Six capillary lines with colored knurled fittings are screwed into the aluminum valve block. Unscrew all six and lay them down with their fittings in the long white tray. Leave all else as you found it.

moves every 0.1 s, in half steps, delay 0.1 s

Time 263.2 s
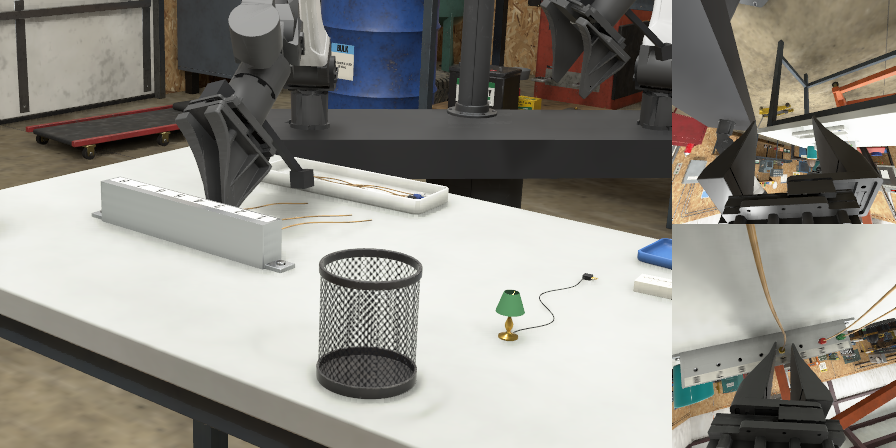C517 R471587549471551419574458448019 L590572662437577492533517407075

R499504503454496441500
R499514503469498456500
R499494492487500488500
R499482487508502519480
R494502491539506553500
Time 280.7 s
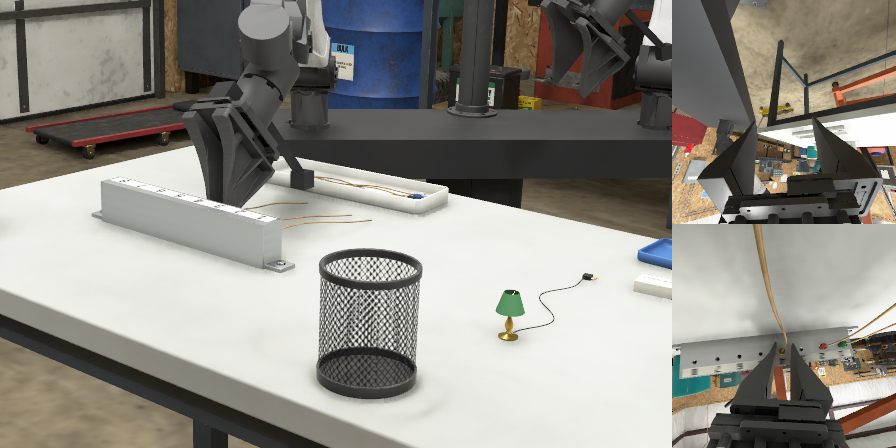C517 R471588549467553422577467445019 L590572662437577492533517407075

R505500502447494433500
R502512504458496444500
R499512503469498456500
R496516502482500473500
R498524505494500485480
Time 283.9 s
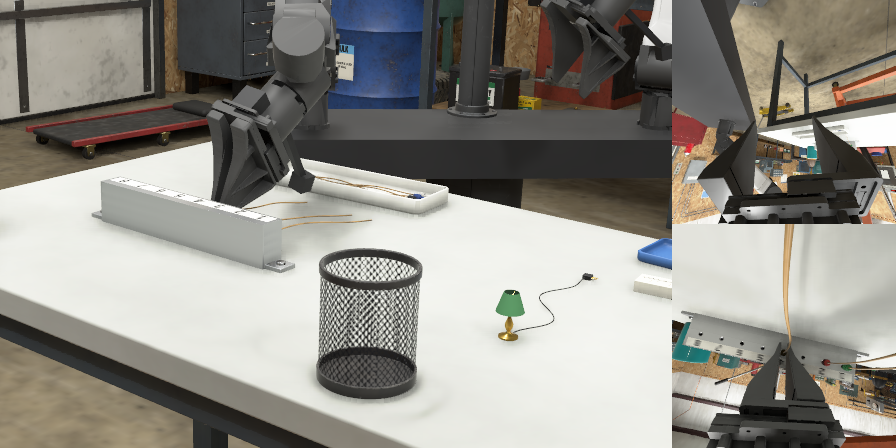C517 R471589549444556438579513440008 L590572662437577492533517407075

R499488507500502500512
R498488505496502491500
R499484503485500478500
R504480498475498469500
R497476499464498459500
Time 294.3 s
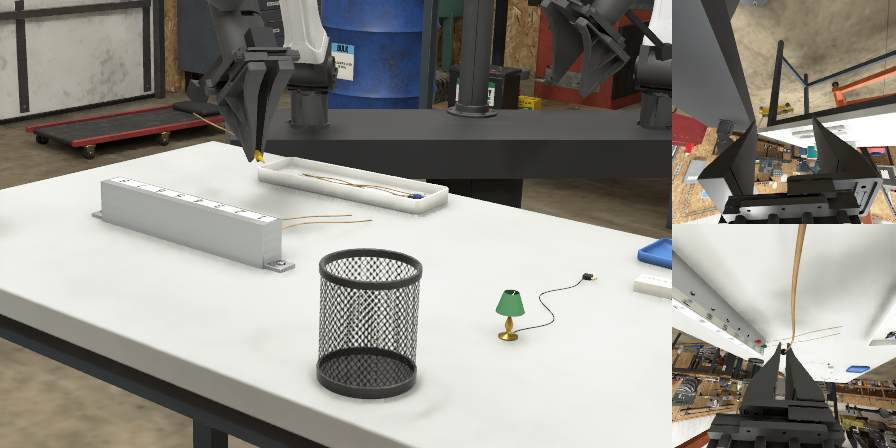C517 R484578571532577445580508559008 L590572662437577492533517407075

R630502560503452503500
R626498555499462503500
R615496550499474503500
R605496546500482500500
R589496538500488500500
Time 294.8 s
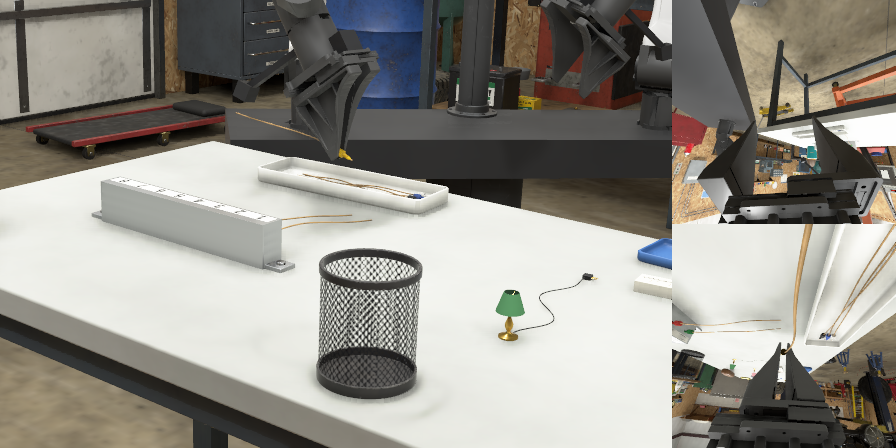C517 R510579582545579458561507579008 L590572662437577492533517407075

R576496532499490498500
R561498527
R548498524497496499500
R535498518
R525496514
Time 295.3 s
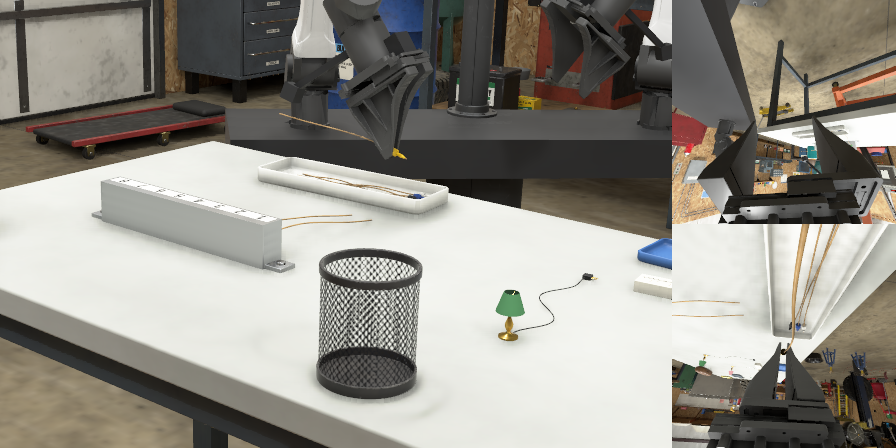C517 R524580588548579462556506583008 L590572662437577492533517407075

R516494508
hold
hold
hold
R502494504494498496500
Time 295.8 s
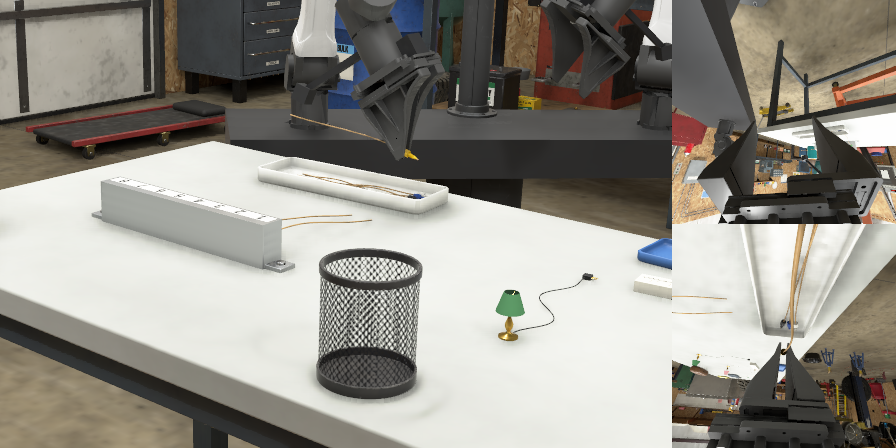C517 R526581590548579462555506583008 L590572662437577492533517407075

R499496507491496493500
R502506514489492489500
R502512516488490486500
R499520518487492484500
R497522519487492484500
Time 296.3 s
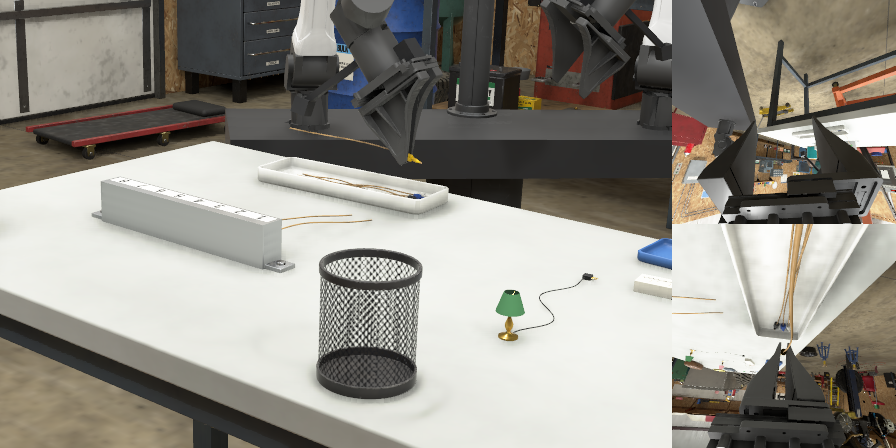C517 R527584593555573461552506585008 L590572662437577492533517407075

R498522516490492485500
R500522511491494489500
R499530509495496493500
R499538509500496496500
R498534505
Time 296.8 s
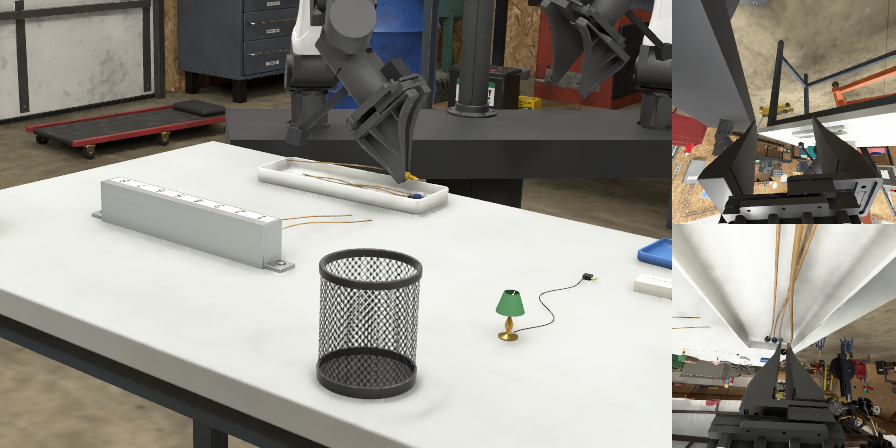C517 R526590596562568460550506587008 L590572662437577492533517407075

R499528503
hold
hold
hold
hold
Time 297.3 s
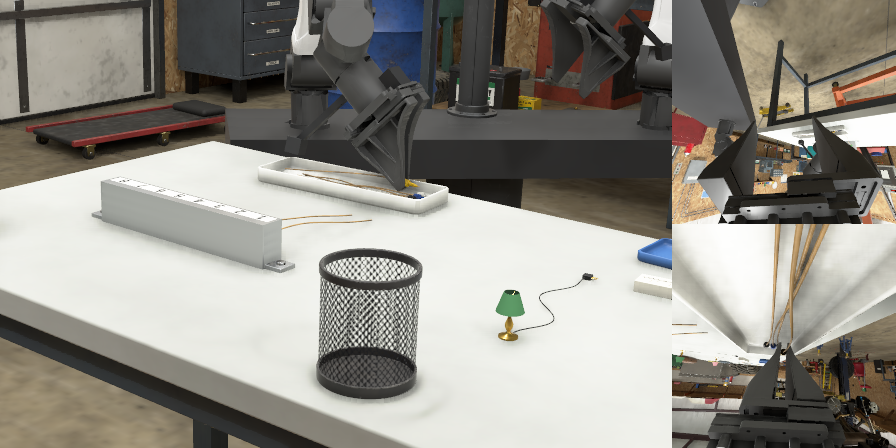C517 R527592595562568460549506587008 L590572662437577492533517407075

hold
hold
hold
hold
hold
hold
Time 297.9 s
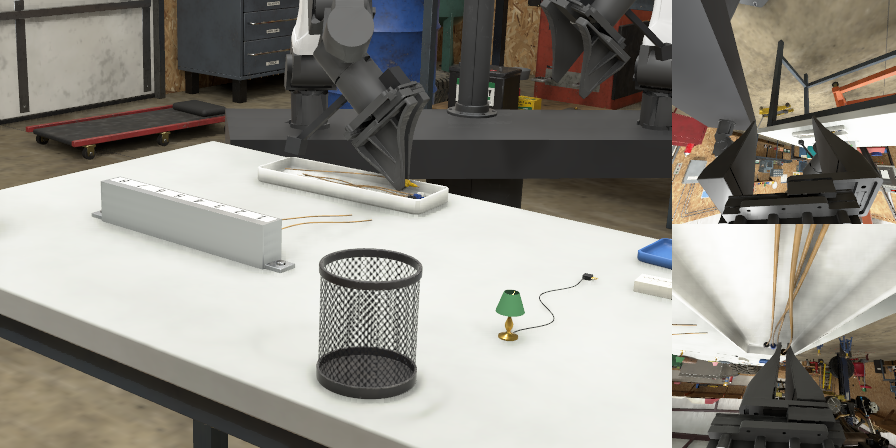C517 R527592595562568460549506587008 L590572662437577492533517407075

R500516504502500499510
R500516504502500499507
hold
R497490499500500500500
R498460494496498500500
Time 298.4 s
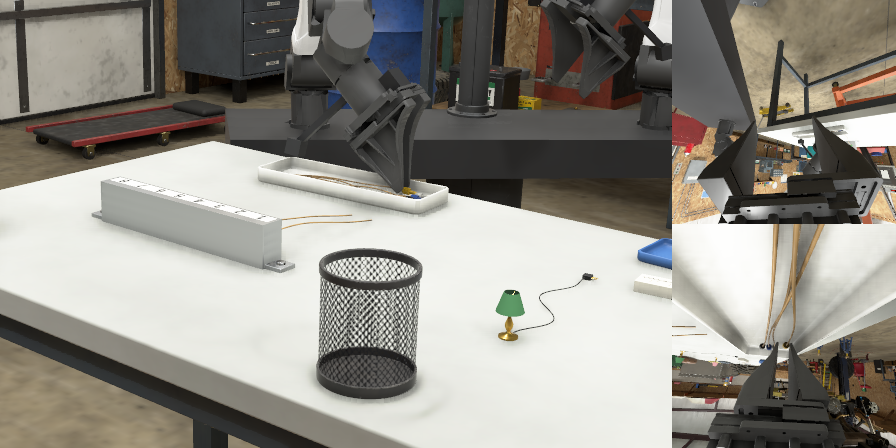C517 R526592596562567460549506587015 L590572662437577492533517407075

R494428490495500498500
R490400485493504494500
R475382469495514487500
R459378456495528478507
R449400449496540469500
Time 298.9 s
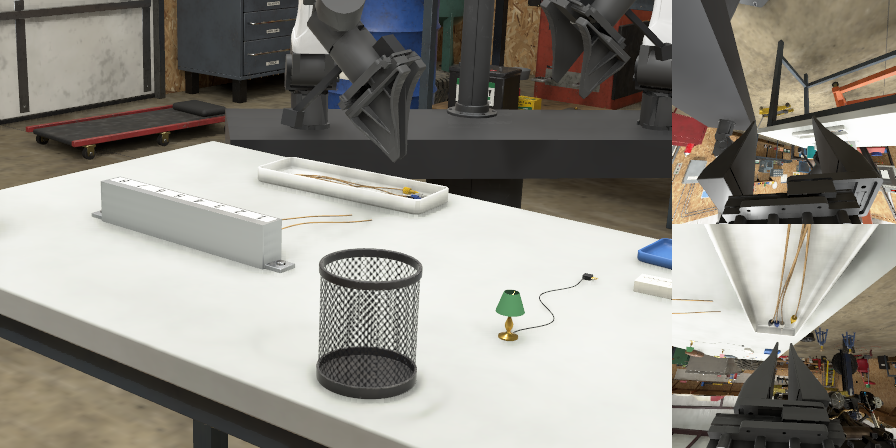C517 R523577592563564456555503583017 L590572662437577492533517407075

R446430453498548464500
R446454453499552460500
R446464451499554460500
R444484453501556459500
R448502456505556459500
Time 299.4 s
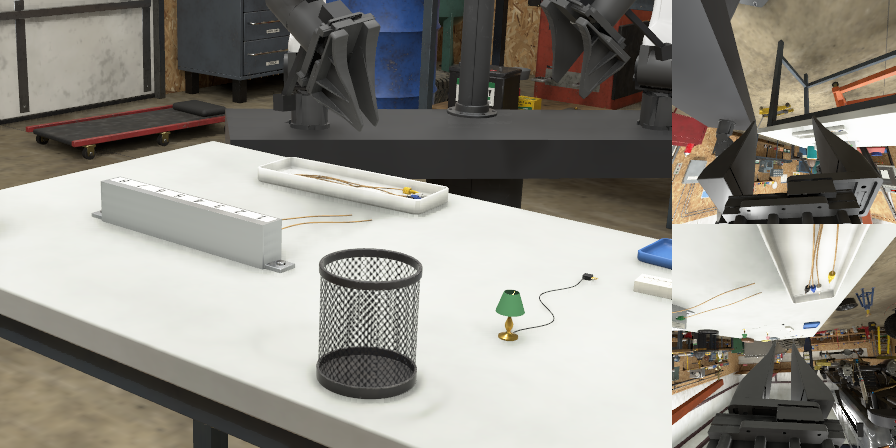C517 R512568582557548434580484557022 L590572662437577492533517407075

R449510458505556459500
R449512458503556460500
R445516455503556460500
R444520453503556460500
R442518448502554458500
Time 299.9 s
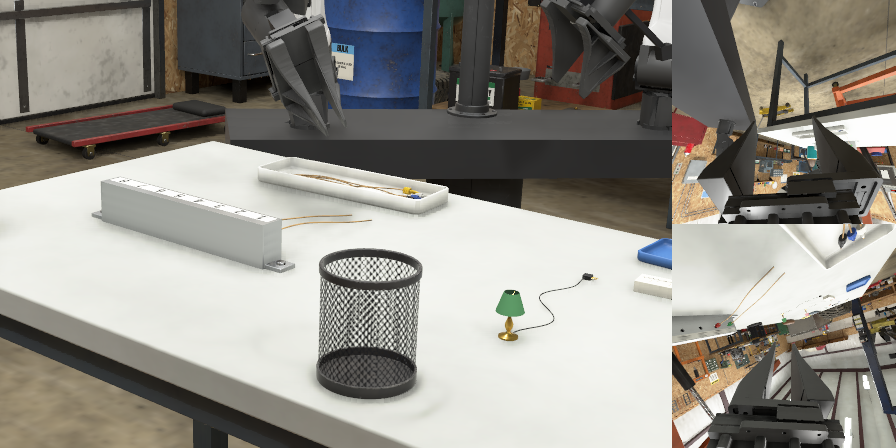C517 R501568572539534414588458523022 L590572662437577492533517407075

R437512441501554459500
R436512437499554460500
R435512436497554460500
R439512434496552463500
R442512437497548465500
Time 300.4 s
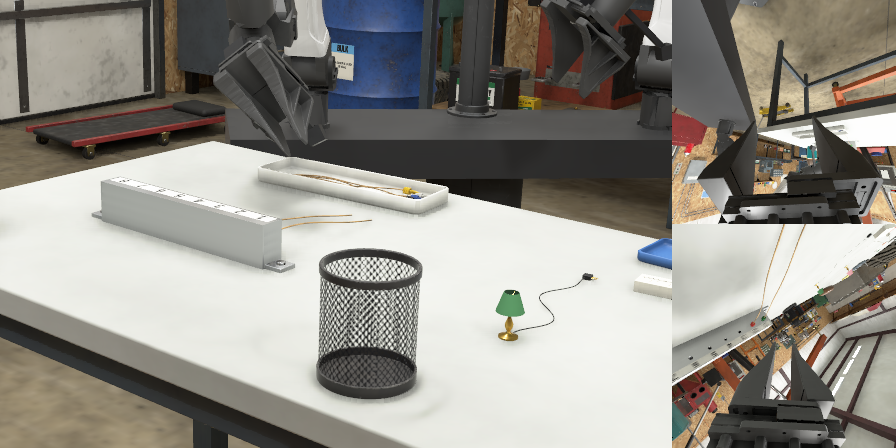C517 R489571560512527405574434491022 L590572662437577492533517407075

R452518440495544467500
R461526440497538471500
R467536444498534475500
R472542447500528478500
R483542453498522484500
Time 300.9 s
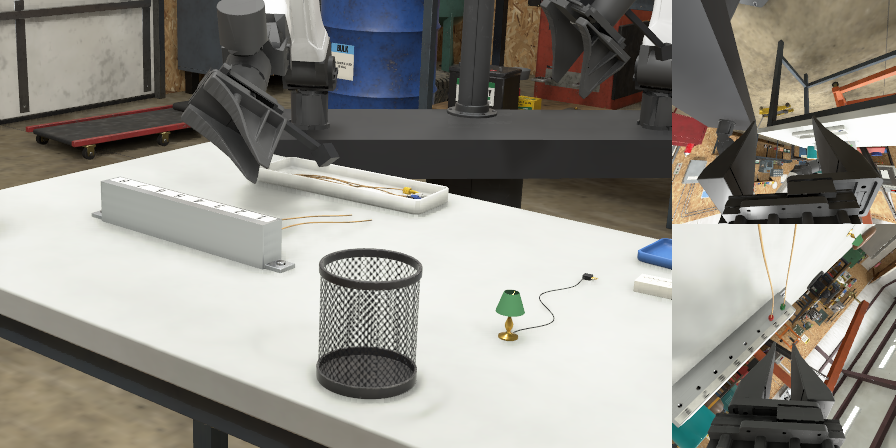C517 R481577549491526404555420474022 L590572662437577492533517407075

R494540459497514488500
R501532470
R504524477498504496500
R504514483
hold
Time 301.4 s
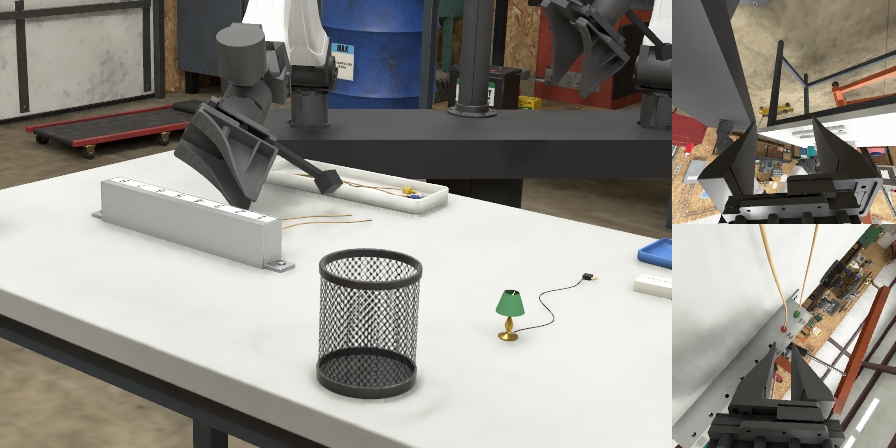C517 R480583544486527405549418470022 L590572662437577492533517407075

hold
hold
R504506490
R508510488
R515520483501500497500
R520526481
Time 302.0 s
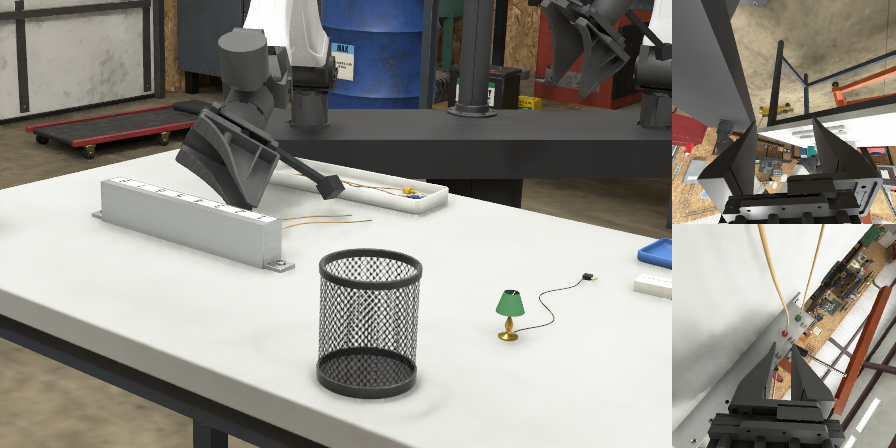C517 R481585543486527405549418470022 L590572662437577492533517407075

R521526478501500497500
R520526479504500498500
R514520481
R509518485
hold
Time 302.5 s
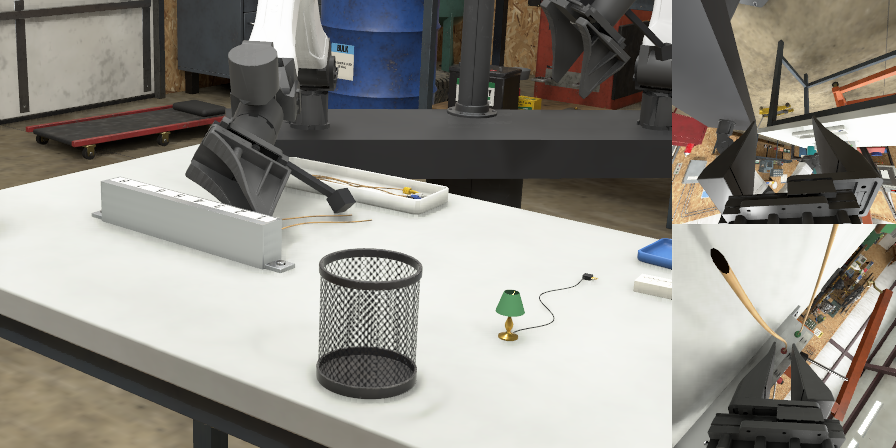C517 R484588539487527405548418470022 L590572662437577492533517407075

R505516496502500499478
hold
hold
R504512498
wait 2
R502496495519504525500
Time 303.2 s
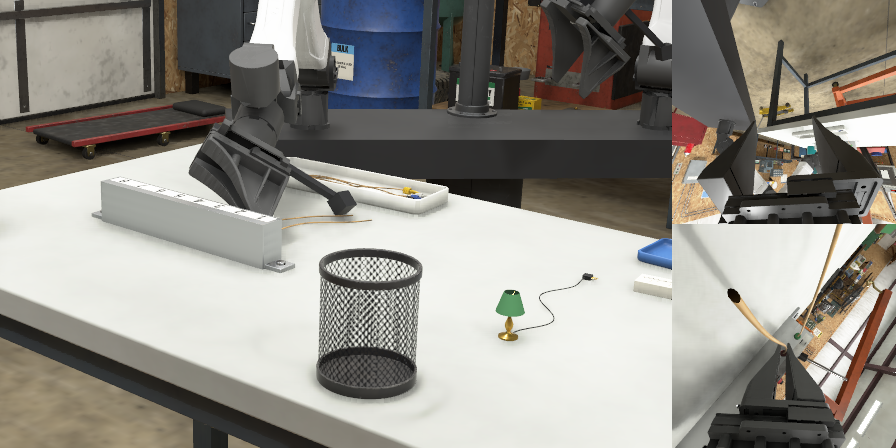C517 R484588539487527405548418470008 L590572662437577492533517407075

R501484493536504552500
R501500497561506581500
R503518501573506596500
R502520504568506589500
R504520505557504572500
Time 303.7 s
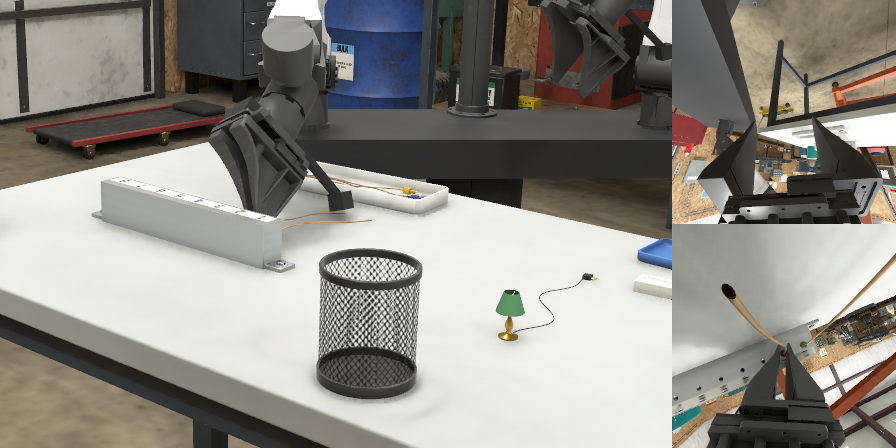C517 R484589539463549421577468444008 L590572662437577492533517407075

R507518506537502543500
hold
hold
hold
hold
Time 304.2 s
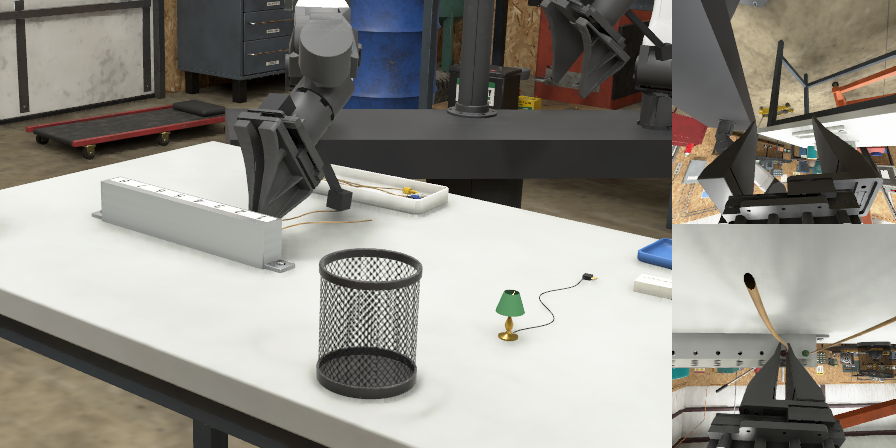C517 R483590539453552428580490440008 L590572662437577492533517407075

hold
hold
R504498500498498496512
R501482497491498489500
R501478497484498481500
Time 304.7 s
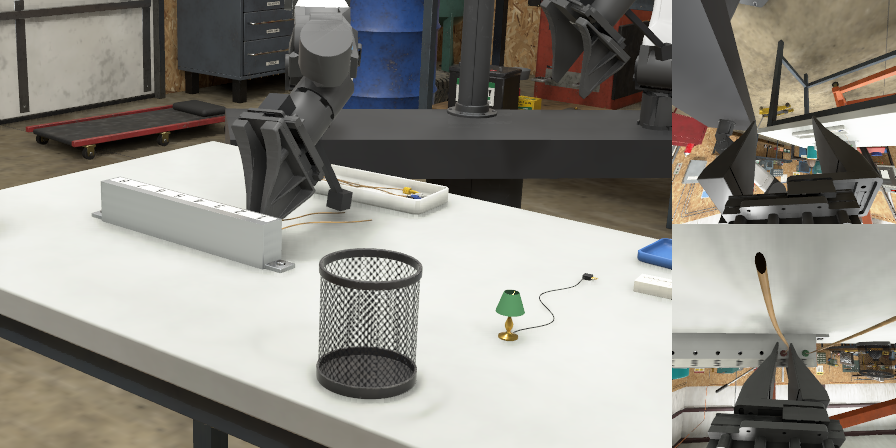C517 R483589539454551427580488441020 L590572662437577492533517407075

R502478504479498474500
R495472504474498467500
R494466502467498462500
R493462499460498456500
R497464499453498448500
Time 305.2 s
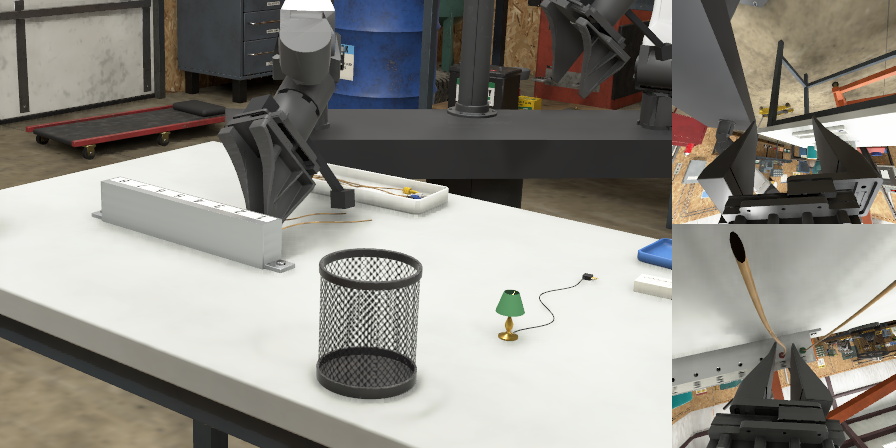C517 R483588540468548419575461447020 L590572662437577492533517407075

R497470499450496440500
R499480503450496440500
R498502505459496446500
R496512506471498460500
R496492495485498484500
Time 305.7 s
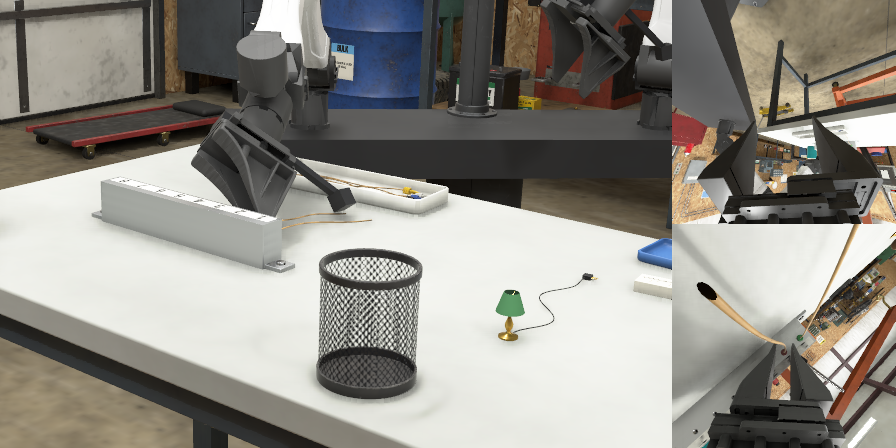C517 R483588540485531406552422466020 L590572662437577492533517407075

R497478488503502512480
R494500491529504540500
R496518495549504562500
R496518495560506579500
R496516495562506583500
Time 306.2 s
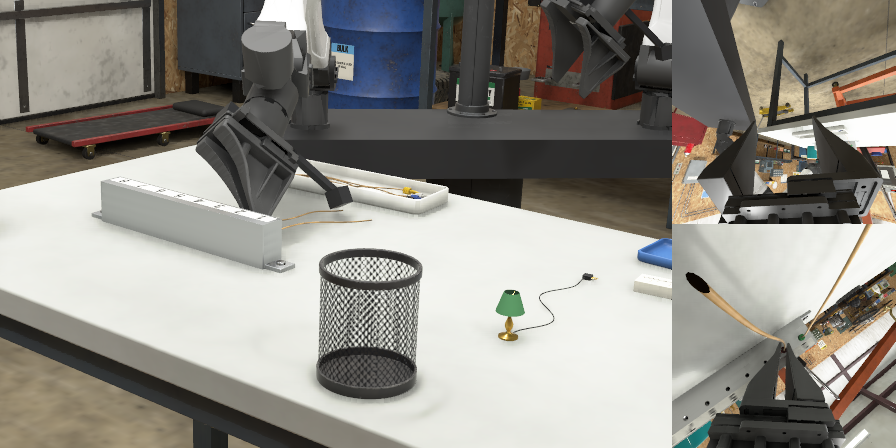C517 R483588539473544414570448451008 L590572662437577492533517407075

R497516497555504571500
R499518498544502556500
R500516500527502534500
R502516499514500518500
hold
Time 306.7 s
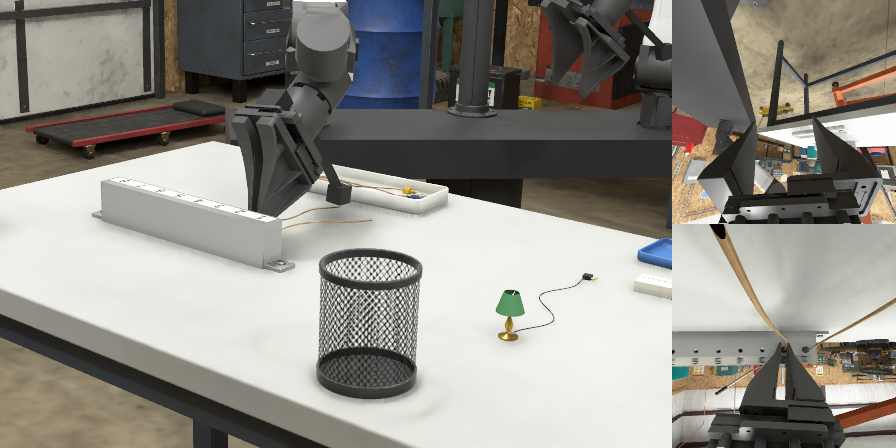C517 R483589539453553429580490441008 L590572662437577492533517407075

hold
hold
hold
hold
hold
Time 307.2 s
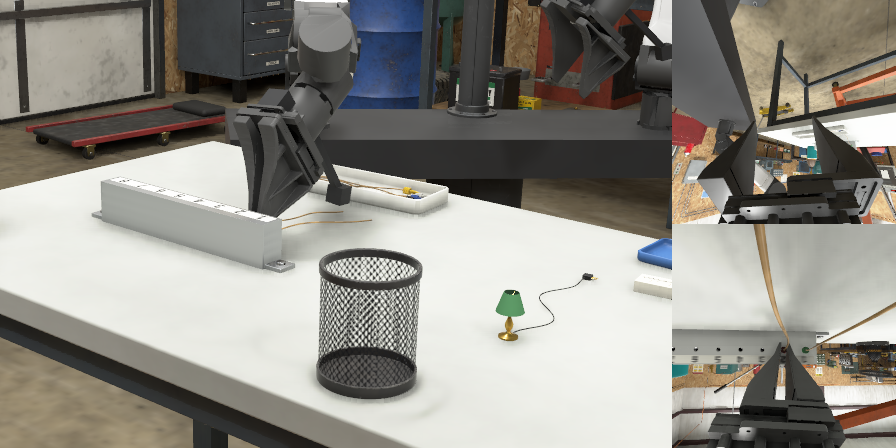C517 R483589539454553429580491441008 L590572662437577492533517407075

hold
hold
hold
hold
R500498500496500495512
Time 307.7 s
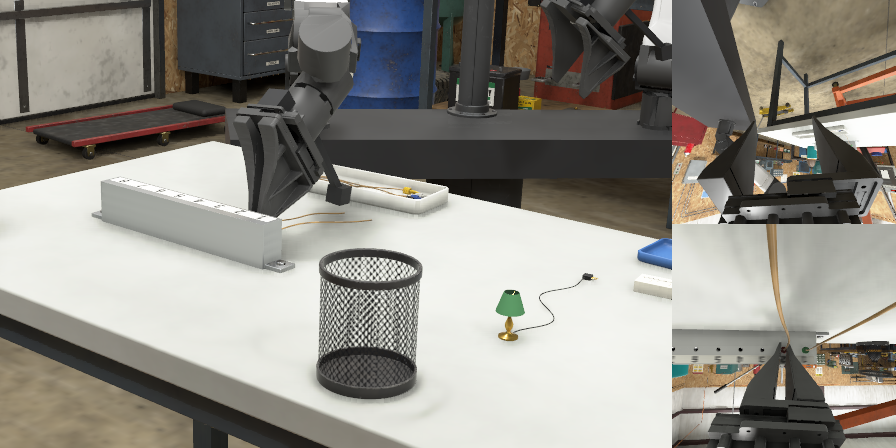C517 R483589539454553429580491441008 L590572662437577492533517407075

R500482500488500487500
R505480502481498480500
R502480506479498474500
R496472502473498470500
R493466499466500464500
